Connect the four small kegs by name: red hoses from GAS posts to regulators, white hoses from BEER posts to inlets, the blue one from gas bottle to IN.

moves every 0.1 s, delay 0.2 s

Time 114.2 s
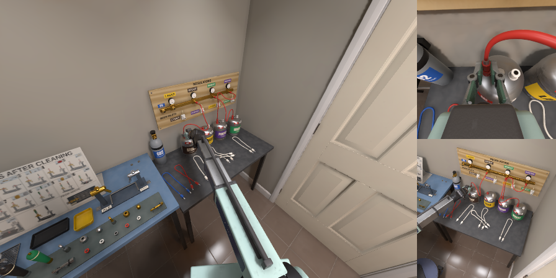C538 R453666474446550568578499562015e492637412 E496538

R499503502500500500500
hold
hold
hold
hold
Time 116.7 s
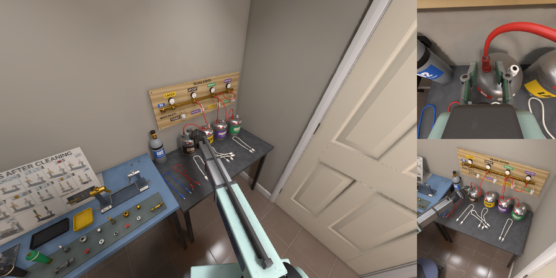C538 R456665470446549568578499562037e494637408 E496538

R532505460486510506500
R531505461479515508500
R528504464472521510500
R525503467468526511500
R524502469467530511500
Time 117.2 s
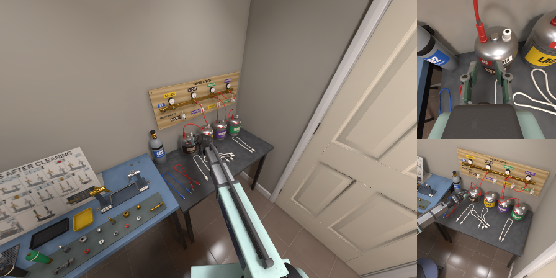C538 R469667453451558565585516550037e503635393 E496538

R524502470467532510500
R524502470469534509500
R523502470470535508500
R521503470472537506500
R518504470473538504500
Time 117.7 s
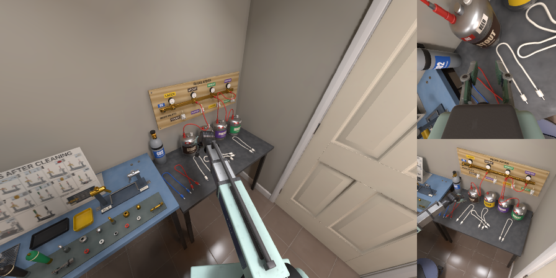C538 R480668439467580551590542493037e505625387 E496538

R511508470475540502500
R504512470476541501500
R496516471478542499500
R491519471480542497500
R487521471482543495500
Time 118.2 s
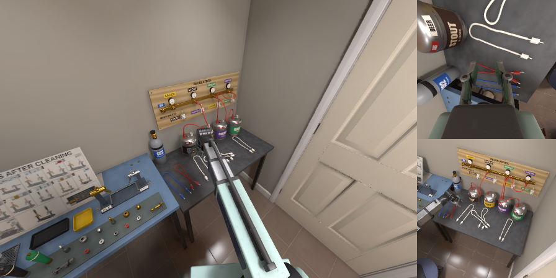C538 R485672426487595530564531429037e502620385 E496538

R486522471484543493500
R486522471486544491500
R486522471487544489500
R487521471489543487500
R487522471491542486500
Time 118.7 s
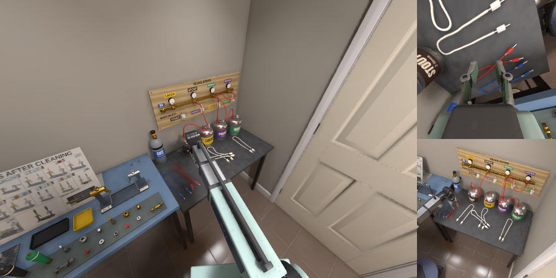C538 R480681413508599506507506400037e487625386 E496538

R489524474493537486500
R493528477495532487500
R497529483497522491500
R500528487498514494500
R502522492499507497500
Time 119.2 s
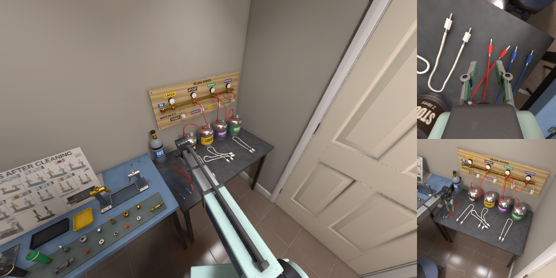C538 R475692401525596485452499413037e473635388 E496538

R503517496
R502510498
hold
hold
hold
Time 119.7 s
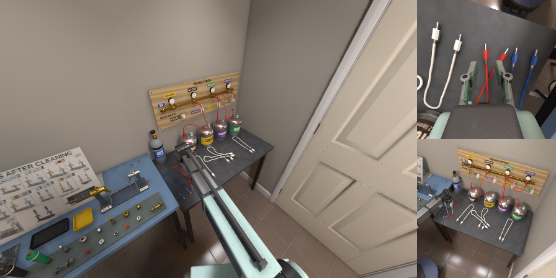C538 R476700398528594481444500417037e472644387 E496538

R501503500
R502507499
R503512498
R505517498
R506521497
R507523496
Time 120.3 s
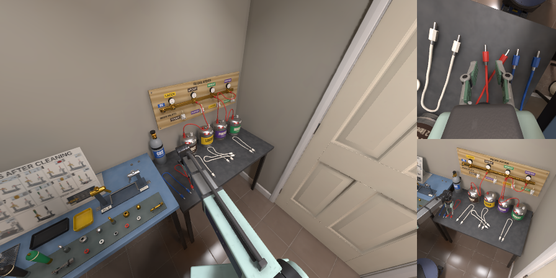C538 R477703398528594481444500417036e473646387 E496538

R506521496499500499500
R505516497
R504511498
R503507498
R501504499
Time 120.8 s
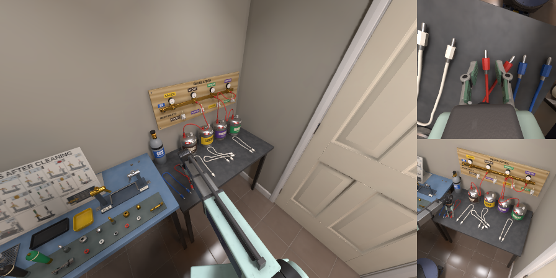C538 R479712396528594481444500417037e475654386 E496538

hold
hold
R500500500500500500464
hold
hold
hold
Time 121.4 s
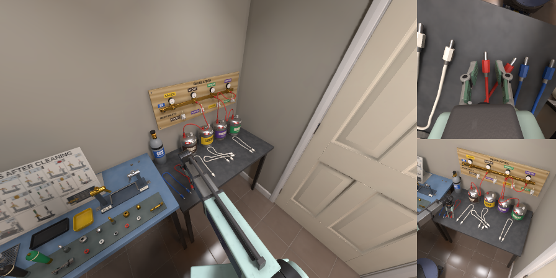C538 R480713396528594481444500417037e475656385 E496538

hold
hold
R500498500
R499496500
R499491501
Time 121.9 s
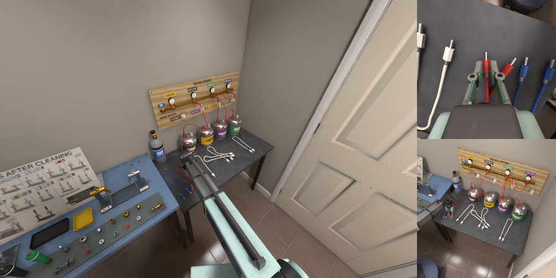C538 R480713396528594481444500417015e475656385 E496538

R499485501
R499481501
R499480501
R498482501
R499486501
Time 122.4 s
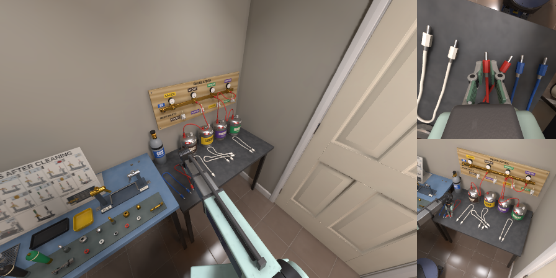C538 R479708396528594481444500417015e475652385 E496538

R499491500
hold
hold
hold
R499493502501497500500
